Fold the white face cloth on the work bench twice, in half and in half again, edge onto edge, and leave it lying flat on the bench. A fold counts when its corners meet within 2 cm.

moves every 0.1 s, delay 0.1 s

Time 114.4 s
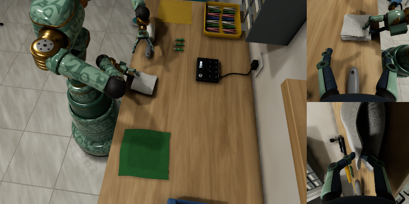C561 R479723410589543485458590505002t500492595i500505595e462677364 L486708435501564423401514510083t500549596i500451597e457665522

hold
R499498499
R499496499
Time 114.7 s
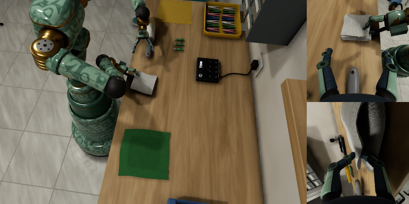C561 R479723410589543485458590505002t500492595i500505595e462677364 L486708435501564423401514510083t500549596i500451597e457665522

R499495500
R499495502
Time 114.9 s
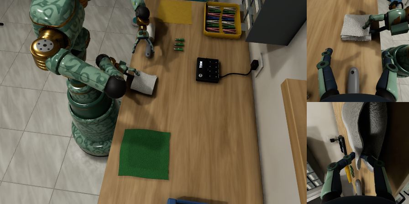C561 R479722410589543484457590505002t500492595i500505595e462677364 L486708435501564423401514510083t500550596i500451597e457665522

R499496503
R499497503
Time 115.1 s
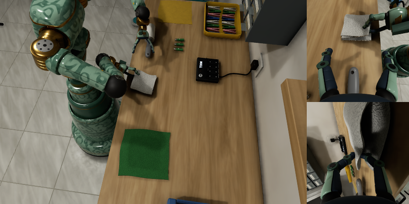C561 R479721411589543485458590505002t500492595i500505595e462677364 L486708435501564423401514510083t500550596i500451597e457665522

R498498503
R498499502
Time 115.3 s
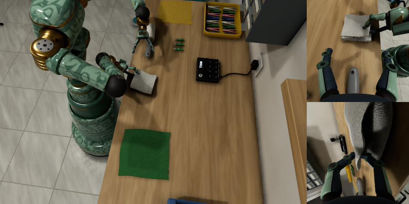C561 R479721411589543485458590505002t500492595i500505595e462677365 L486708435501564423401514510083t500549596i500451597e457665522

R499499501
hold
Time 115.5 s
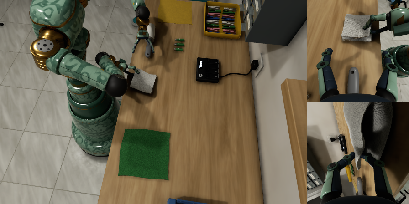C561 R479721412589543485458590505002t500492595i500505595e463677365 L486708435501564423401514510083t500550596i500451597e457665522

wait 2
Rt500511495i500484491
Rt500504498i500495496
Rt500495501i500507501
Rt500492501i500512501
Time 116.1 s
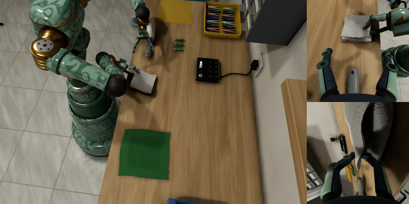C561 R479721412589543485458590505004t500491595i500506595e463677365 L486708435501564423401514510083t500549596i500451597e457665522

Rt500491501i500512501
Rt500495501i500508501
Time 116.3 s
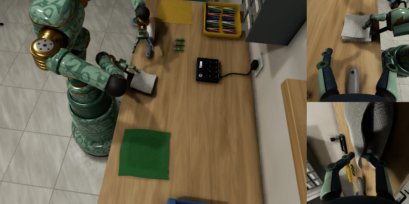C561 R479721412589543485458590505015t500486596i500512596e463677365 L486708435501564423401514510083t500550596i500451597e457665522

Ri500503500
hold
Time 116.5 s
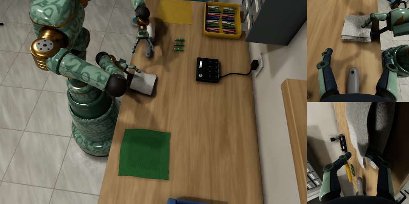C561 R479721412589543485458590505024t500482597i500517597e463677365 L486708435501564423401514510083t500549596i500451597e457665522

hold
R498498500
hold
R497498500
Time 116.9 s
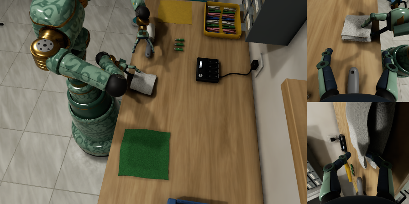C561 R479720412589543485457590505024t500483597i500517597e463677366 L486708435501564423401514510083t500549596i500451597e457665522

R493497500
R487497503501500502500e511481520
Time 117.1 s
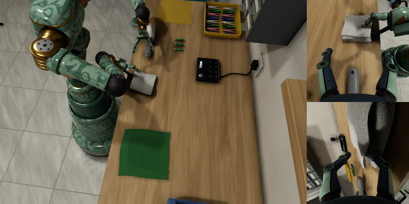C561 R478720412589543485458590505024t500483597i500517597e463677366 L486708435501564423401514510083t500549596i500451597e457665522

R484497501500500503500e518461540
R482496500e516461542
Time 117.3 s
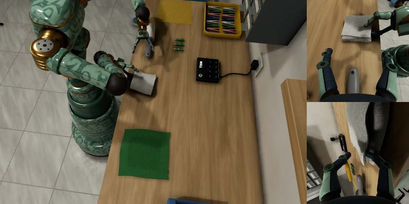C561 R475720413588544485456590505024t500483597i500517597e467669374 L486708435501564423401514510083t500550596i500451597e457665522

R482496500500501502500e508474534
R485497500e504483525
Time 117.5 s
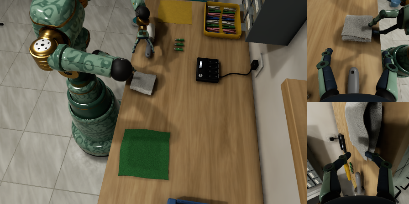C561 R472719413588545485455589504024t500483597i500517596e469664382 L487708435501564423401514510083t500549596i500451597e457665522

R490497499500500502500e501488516
R495498499500500501500
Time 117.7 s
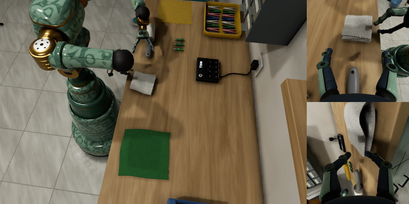C561 R469718413587546484454589505024t500483597i500517596e469661386 L486708435501564423401514510083t500549596i500451597e457665522

hold
hold
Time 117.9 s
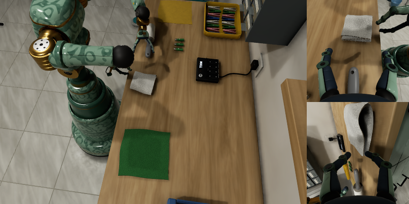C561 R468718413587547484453588505024t500483597i500517596e469661386 L486708435501564423401514510083t500549596i500451597e457665522

R502494499500500502500t500488500i500512500
R505487499501500505500t500476500i500524500
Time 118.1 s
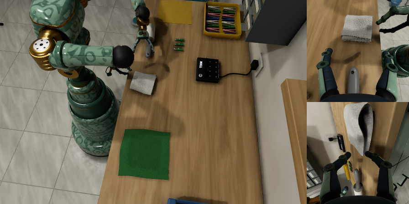C561 R469718413587547484453588505024t500482597i500517597e469660385 L486708435501564423401514510083t500550596i500451597e457665522

R508481498501500507500t500470499i500530500
R511477497501500508500t500479499
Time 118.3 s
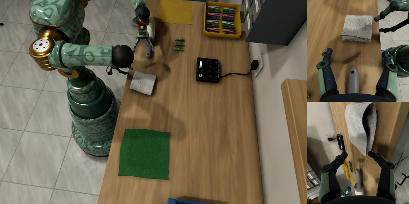C561 R470715413584551485449586506055t500466598i500532598e469654382 L486708435501564423401514510083t500549596i500451597e457665522

R515473496501500508500
R518470496501500508500
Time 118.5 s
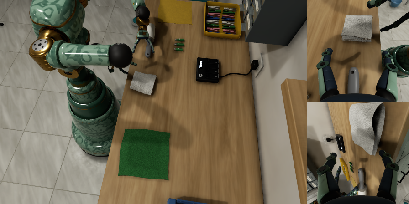C561 R473710412581557485444582506083t500452597i500547597e467646376 L486708435501564423401514510083t500549596i500451597e457665522

R521468496501500508500
R521468496501500508500
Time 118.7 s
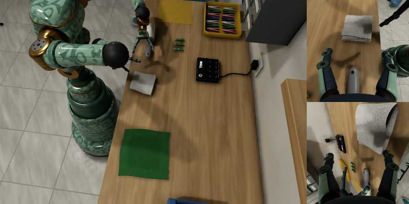C561 R477703411577561485439579506083t500450596i500549597e463639369 L486708435501564423401514510083t500550596i500451597e457665522

R517472497501500506500
R513478497501499505500
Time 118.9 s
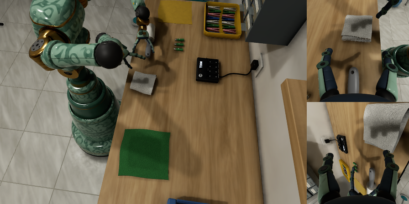C561 R482697411574566485434575507083t500450596i500549597e460633365 L486708435501564423401514510083t500549596i500451597e457665522

R507488498
R502496499
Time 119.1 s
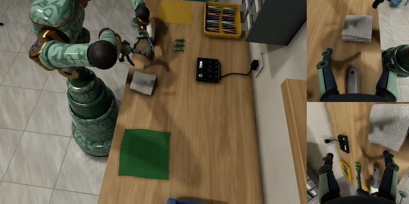C561 R484693410572568486432573507083t500450596i500549597e458631362 L486708435501564423401514510083t500550596i500451597e457665522

hold
hold
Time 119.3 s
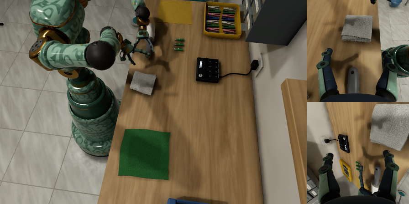C561 R485693410572568486432573507083t500450596i500549597e458631362 L486708435501564423401514510083t500550596i500451597e457665522

hold
hold
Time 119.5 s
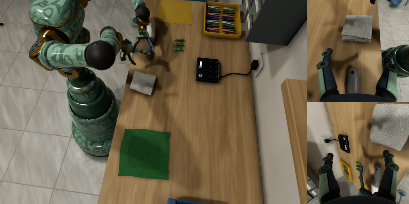C561 R485693410572568486432573507083t500450596i500549597e458631362 L486708435501564423401514510083t500550596i500451597e457665522

hold
hold
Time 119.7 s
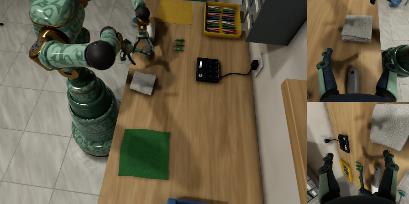C561 R485693410572568486432573507083t500450596i500549597e458631362 L486708435501564423401514510083t500550596i500451597e457665522

hold
hold
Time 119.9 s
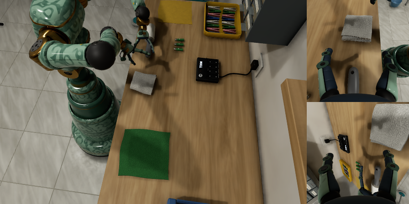C561 R485693410572568486432573507083t500450596i500549597e458631362 L486708435501564423401514510083t500549596i500451597e457665522

hold
hold
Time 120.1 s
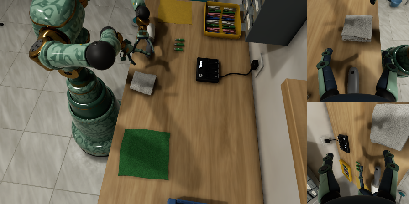C561 R485693410572568486432573507083t500450596i500549597e458631362 L486708435501564423401514510083t500550596i500451597e457665522

done
